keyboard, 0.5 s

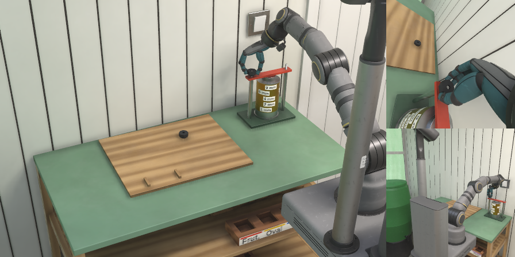R 193 899 1804, 0 100 -1, -97 0 22, 26, tips 13 20 105, 18 59 106, 3 58 105. Base. Camera 1096, 0 53 85, 100 1 0

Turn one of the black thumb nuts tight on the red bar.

> f1 e53 x17 thumb 1 7 -3 index 0 -2 -2 middle 1 3 -1
